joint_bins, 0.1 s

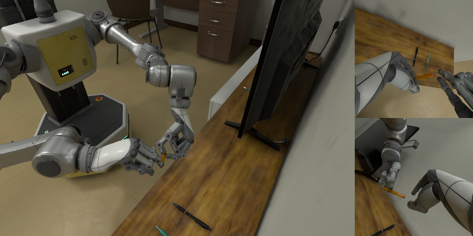R joints 50 59 -38 98 65 -21 3, 809 -235 212, 62 36 -70, 49 52 70, 10, tips 16 32 134, 17 69 136, 7 47 80, -11 44 72. L joints 82 8 -36 51 66 -77 95, 790 -166 177, -24 -81 -53, -72 -22 66, 0, tips 18 -41 123, 19 -63 123, 7 -49 68, -11 -47 61. Torso joints 275. Camera 1042 -461 674, -42 61 -67, 82 57 0

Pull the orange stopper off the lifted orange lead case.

125 123 131 129 117 125 134 24 128 128 128 128 128 128 128 128 128 128 128 128 128 128 128 128 128 128 128 1 128 128 128 128 128 128 128 128 128 128 128 128 128
